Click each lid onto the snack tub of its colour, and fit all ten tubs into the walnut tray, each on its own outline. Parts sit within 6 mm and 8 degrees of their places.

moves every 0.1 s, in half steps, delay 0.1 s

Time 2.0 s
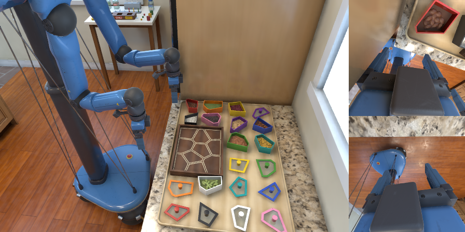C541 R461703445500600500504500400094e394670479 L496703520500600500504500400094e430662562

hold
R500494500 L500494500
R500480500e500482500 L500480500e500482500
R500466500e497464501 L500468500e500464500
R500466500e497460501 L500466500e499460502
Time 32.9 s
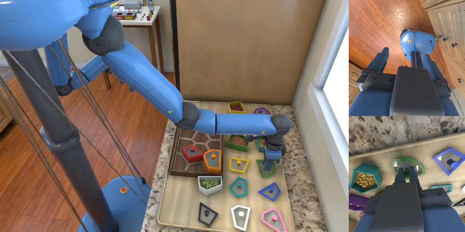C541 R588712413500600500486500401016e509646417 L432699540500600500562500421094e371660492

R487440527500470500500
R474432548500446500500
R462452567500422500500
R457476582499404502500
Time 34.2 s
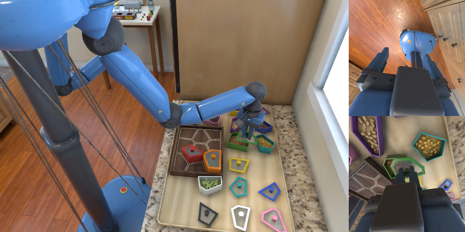C541 R573699441500600500586500448016e495654428 L432699540500600500562500421094e371660492

R479504509
R461510517502500501500
R464512516
R474512511
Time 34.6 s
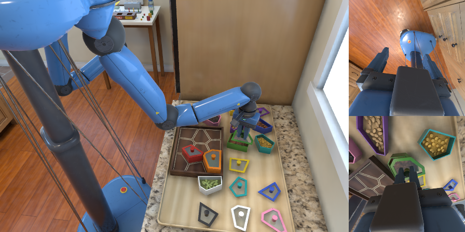C541 R567701443500600500586500448016e490656428 L432699540500600500562500421094e371660492

R487514506
R497514501
R500514500
R500514500
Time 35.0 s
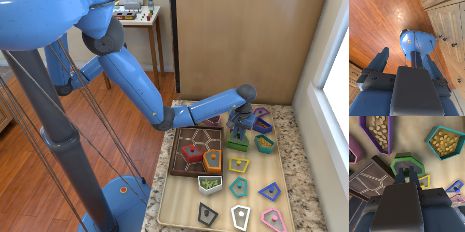C541 R565704444500600500586501448016e488657428 L432699540500600500562500421094e371660492

R500514500
R500516500
R498524499
R498532499
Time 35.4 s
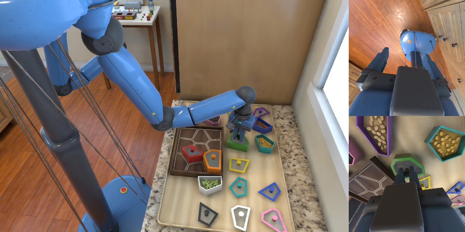C541 R565706444501600501585500448017e488657428 L431699540500600500562500421094e371660492

R500532500
hold
R498528499
hold
R498526499
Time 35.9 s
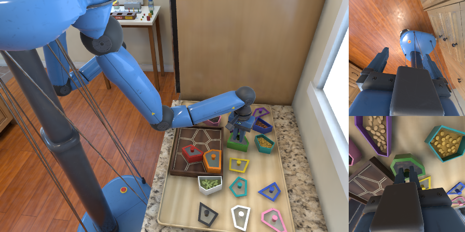C541 R565706444501600501585500448016e488657428 L431699540500600500562500421094e371660492

R500514500
R500494500
R498462499
R496430500500502500500
R475422499500516496500
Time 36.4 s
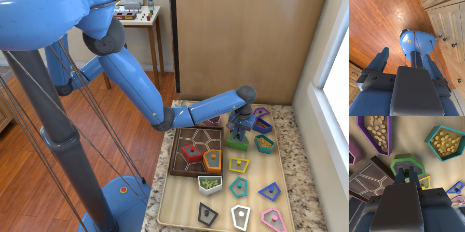C541 R565701444500600501585501448016e488657428 L433699540500600500562500421094e371660492

R449428499501532492500
R419454498504550489500
R397480498507568488500
R387494498510576491500
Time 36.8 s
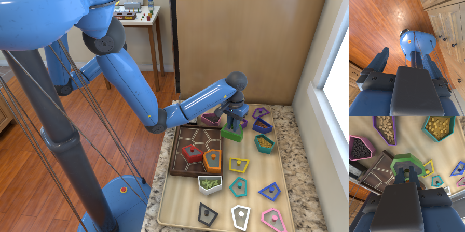C541 R549688443509600502560496420016e472661425 L432699540500600500562500421094e371660492

R385500497512578498500
R382502498510578502500
R384502499509576506500
R393502498508570507500
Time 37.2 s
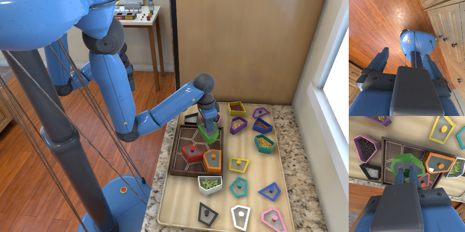C541 R526688443511599503513502401016e448663418 L432699540500600500562500421094e371660492

R404502498505562509500
R429502500503546508500
R455502499502528505500
R481502499501512503500
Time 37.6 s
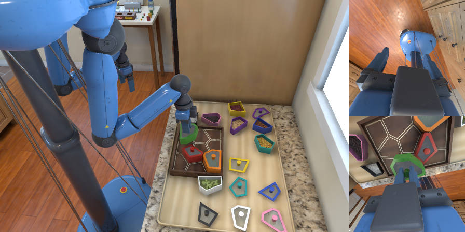C541 R508688442508600503472505404016e435660412 L432699540500600500562500421094e371660492

R496500500
hold
hold
hold
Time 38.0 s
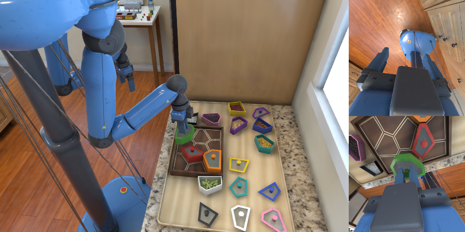C541 R507688442507600503469505405016e435660412 L432699540500600500562500421094e371660492

R498508499499500502500
R501518498499500504500
R503528499497500507500
R504536501496500511500
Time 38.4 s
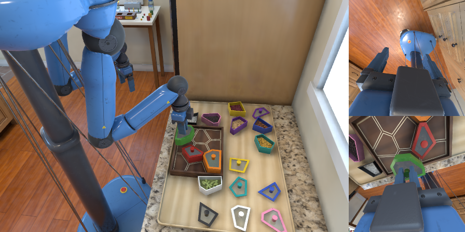C541 R507691442505600502469503405016e435660412 L432699540500600500562500421094e371660492

R504540501
R502538501
R496528499
R494518498500500500510
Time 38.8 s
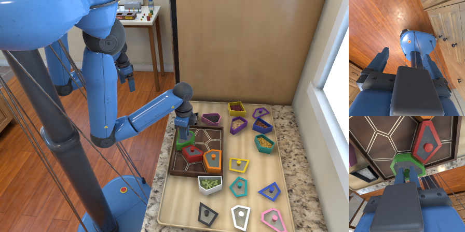C541 R508700442500600500469500405016e435660412 L432699540500600500562500421094e371660492

R497510497500500500504
hold
R500500500
hold
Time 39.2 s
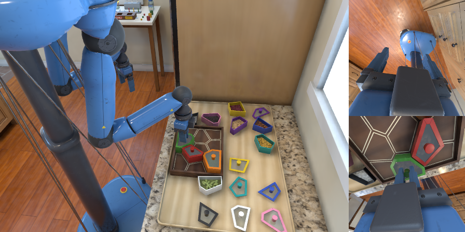C541 R507702442500600500469500405016e434660412 L432699540500600500562500421094e371660492

hold
hold
hold
hold
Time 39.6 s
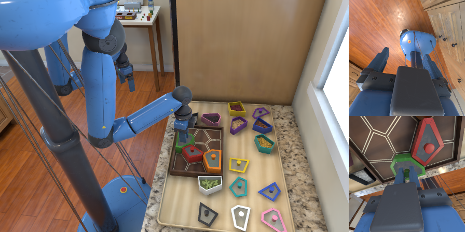C541 R507702442500600500469500405020e434660412 L432699540500600500562500421094e371660492

hold
hold
R500492500500500500513
R500484500
R500474500
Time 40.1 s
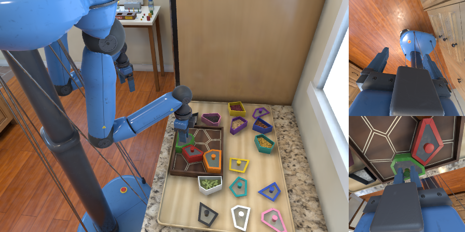C541 R507700442500600500469500405020e435660412 L432699540500600500562500421094e371660492

R503468499500502500500
R512474487500508500500
R526486472501514498500
R549494448501522496500
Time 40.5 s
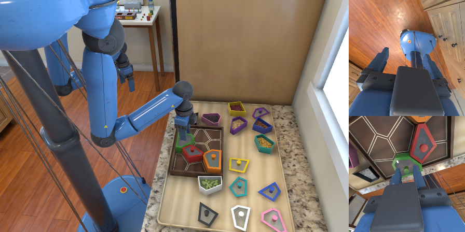C541 R510695439501600500463501407033e437661415 L432699540500600500562500421094e371660492

R568498428501528498500
R578500417499528497500
R581502412497526497500
R579500411499524497500
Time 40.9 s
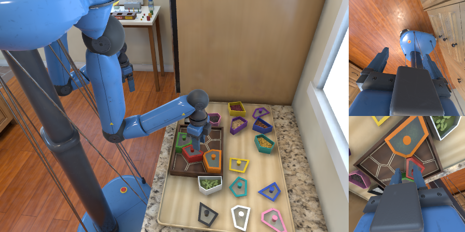C541 R528695419503600500443502418033e449663421 L432699540500600500562500421094e371660492

R579500411498520499500
R580502409497514501500
R580506409499512504500
R578512408500510504500
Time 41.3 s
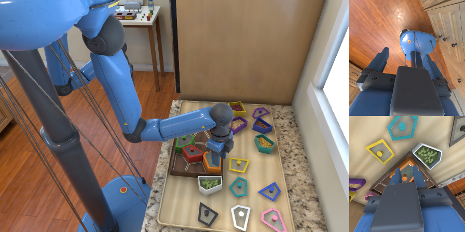C541 R544695402502600500435501424033e469662418 L432699540500600500562500421094e371660492

R578516408500506504500
R578520408499504502500
R578524406
R576524408
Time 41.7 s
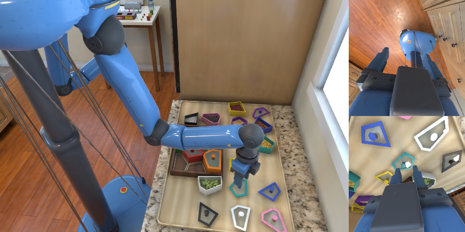C541 R561700381499600501432500427033e488656409 L432699540500600500562500421094e371660492

R573524409
R572522412
R567518419
R548512439
